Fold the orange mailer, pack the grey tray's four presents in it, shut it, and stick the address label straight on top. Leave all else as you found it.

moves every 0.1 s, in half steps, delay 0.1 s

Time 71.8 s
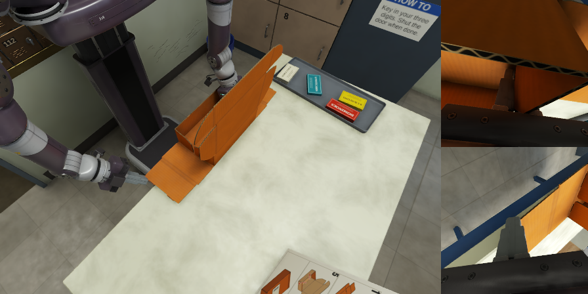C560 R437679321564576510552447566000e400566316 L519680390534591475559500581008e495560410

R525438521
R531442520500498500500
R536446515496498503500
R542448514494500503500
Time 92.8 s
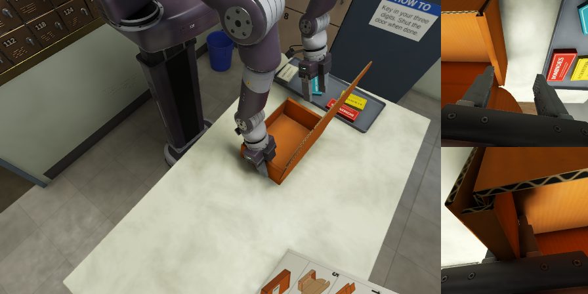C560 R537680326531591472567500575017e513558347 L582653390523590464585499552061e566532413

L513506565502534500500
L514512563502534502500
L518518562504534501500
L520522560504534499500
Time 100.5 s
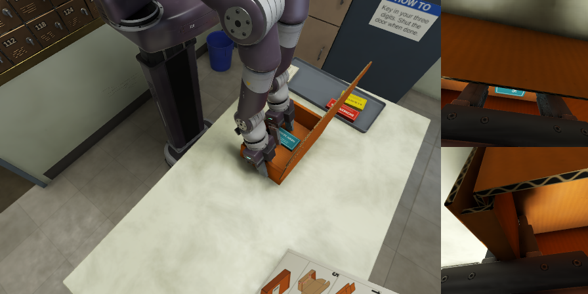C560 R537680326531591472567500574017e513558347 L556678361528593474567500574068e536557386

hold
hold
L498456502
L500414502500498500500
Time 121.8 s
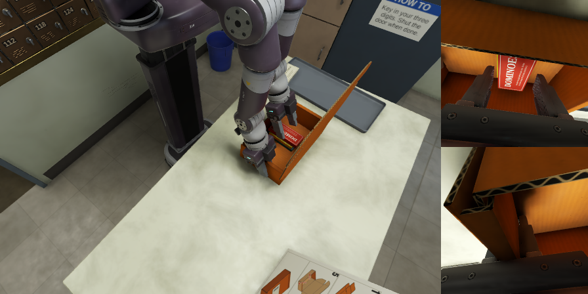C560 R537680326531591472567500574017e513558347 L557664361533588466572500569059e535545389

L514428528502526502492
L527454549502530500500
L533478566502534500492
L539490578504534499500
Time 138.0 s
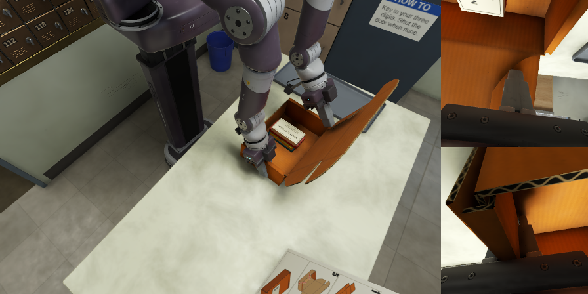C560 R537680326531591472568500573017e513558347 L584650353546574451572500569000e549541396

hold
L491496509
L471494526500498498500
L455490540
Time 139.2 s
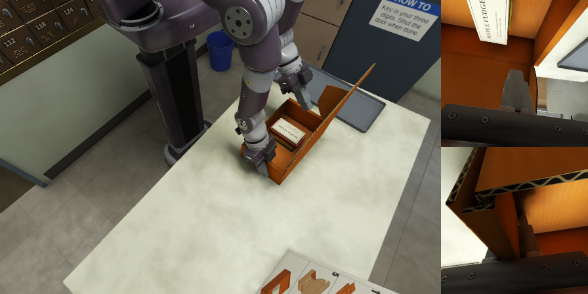C560 R537680326531591472567500574017e513558347 L569647367549573452570500572000e539536396

hold
hold
hold
hold
L501512534493498493521
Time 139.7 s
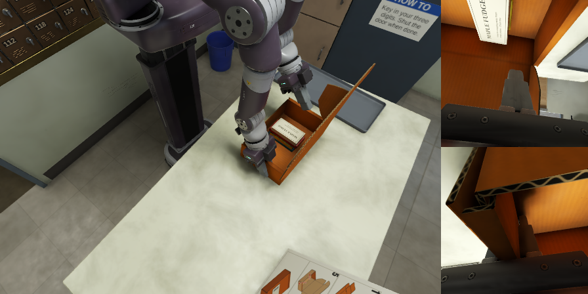C560 R537680326531591472567500574017e513558347 L568647367549573452570500572000e539536396

L501528568486496486540
L500538579484496484500
L501540566486498484506
L504544544490498487500
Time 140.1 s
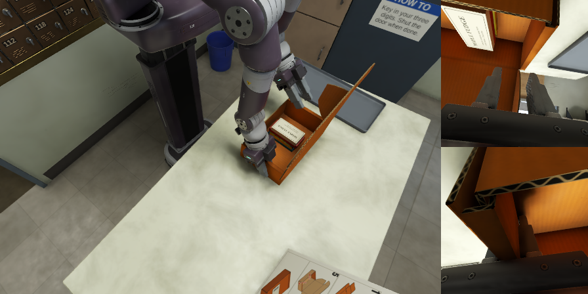C560 R537680326531591472567500574017e513558347 L569653379556564447568501573040e542552399

L504546518493498493497
L506550501495500495500
L506550497495500495500
L502530498
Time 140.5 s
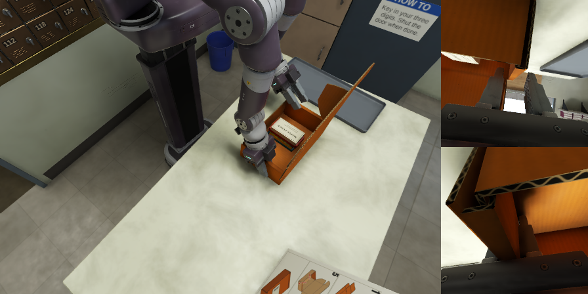C560 R537680327531591472567500574017e513558347 L571664382560558444568500573034e543566401

hold
hold
L498498502500500500475
hold
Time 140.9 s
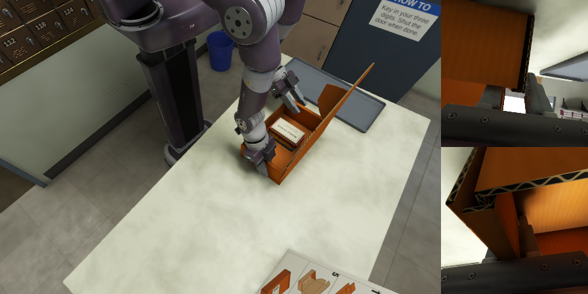C560 R537680327531591472567500574017e513558347 L571667382561557444568500574034e543567401

L500500500
hold
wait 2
R500500498497498496517
hold
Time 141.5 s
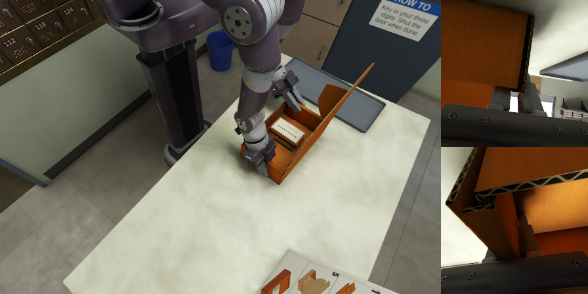C560 R537680327531591472567500574017e513558347 L571667382561557444568500574016e543567401

hold
R500504500498500498500
R498480500
R496436503
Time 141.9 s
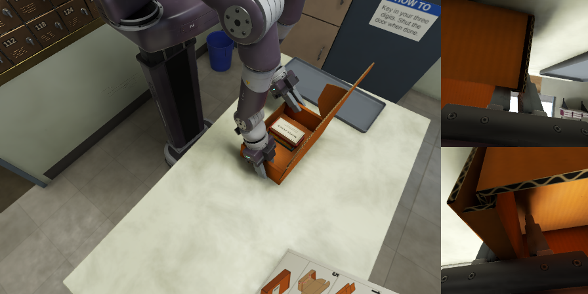C560 R537679326532590471567500574034e513557347 L571667382561557444568500574016e543567401

R492402503
R490394501
R485412496497492496488
R484440486495478491500
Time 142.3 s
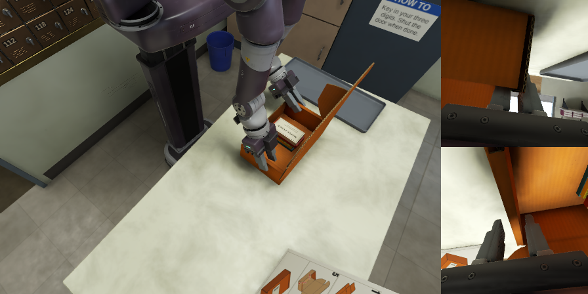C560 R536660327533590471566500575031e510537348 L571666382561556444568500574016e543568401

R481462480492470487489
R479472477492468487500
R478474473492466487489
R480474468492466485500
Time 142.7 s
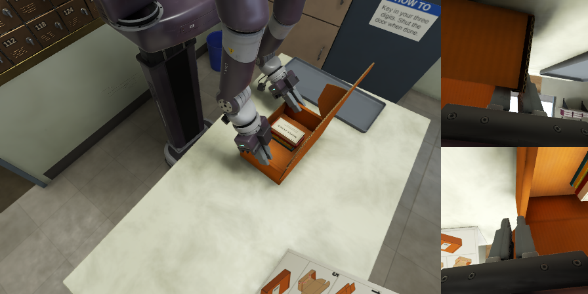C560 R532652322547585475549499587000e500534339 L571666382561556444568500574016e543568401

R484474454492468485500
R490472427494470485500
R494472408496472486500
R497472400496472486500
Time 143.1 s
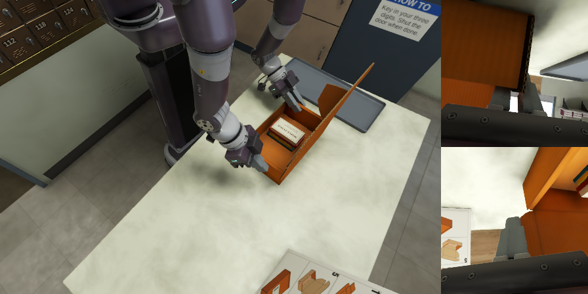C560 R529647309561578483527500596000e487533326 L571667382561556444568500574016e543568401

R498480422497476490500
R497490464
hold
R501496504
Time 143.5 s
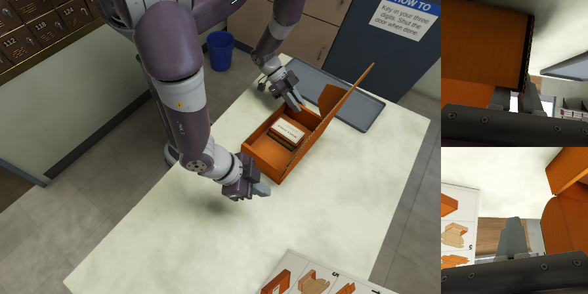C560 R528644296566574491514500599000e481534320 L571667382561557444568500574016e543568401

hold
hold
hold
R501498504
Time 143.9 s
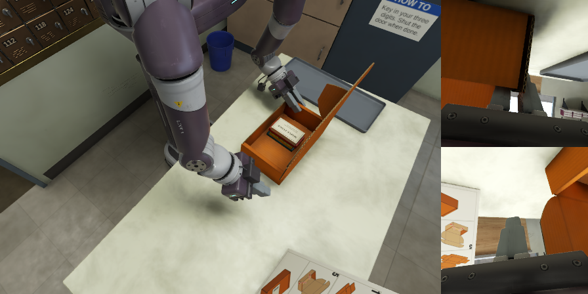C560 R528643296566574490514500599000e481534320 L571667382561557444568500574016e543567401

R499498506
hold
hold
hold
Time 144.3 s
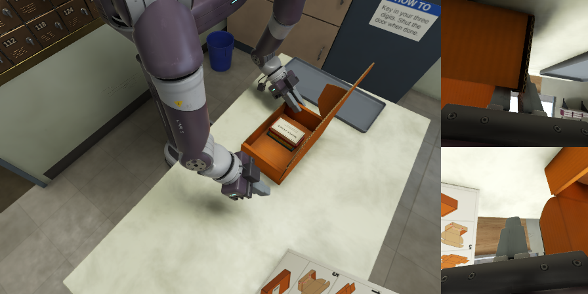C560 R528643296566574490514500599000e481534320 L571667382561557444568500574016e543567401

R522504511
R545510520
R554514525
R548512528
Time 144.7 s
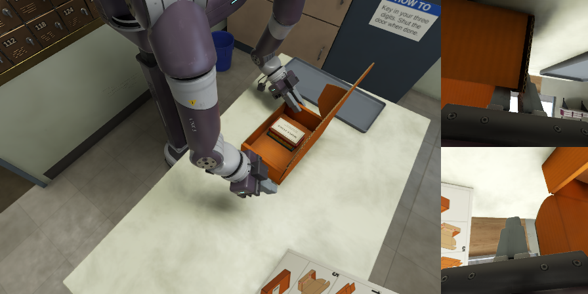C560 R535646299566574490514500599000e487536323 L571667382561557444568500574016e543567401

R525506539
R501500550500498500500
R488498558
R488498562500500500500
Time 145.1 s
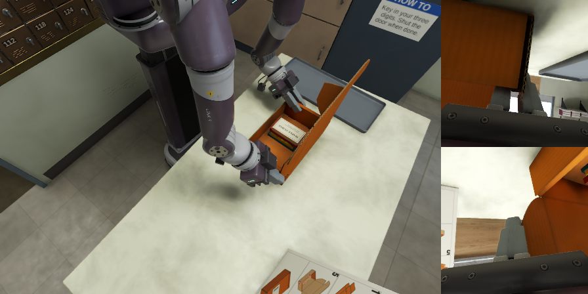C560 R537646308566574490514500599000e491536327 L571667382562557445567499575016e542567400

R494500563500508500500
R502502560502516500500
R509506555502522500500
R516508546500528500500
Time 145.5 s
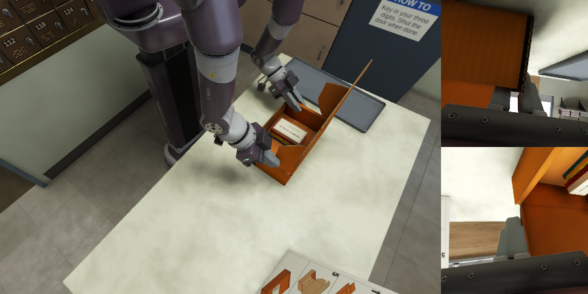C560 R538647320565574484524500597000e496535334 L571667382562557445567500575016e542567400

R521510538500530500500
R528510530500528500500
R537510523500526500500
R543508516500524500500
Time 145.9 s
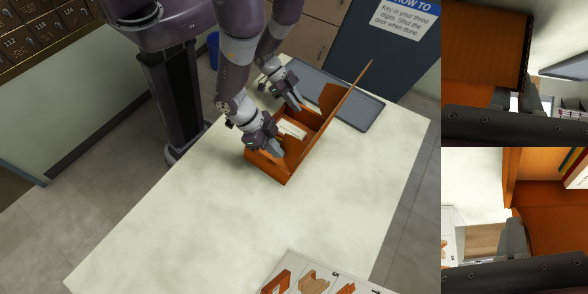C560 R543649326560574471544500590000e506537346 L571667382561557445567500575016e542567400

R543508506500522500500
R544506500500520500500
R542504494500516500500
R535502491500512500500
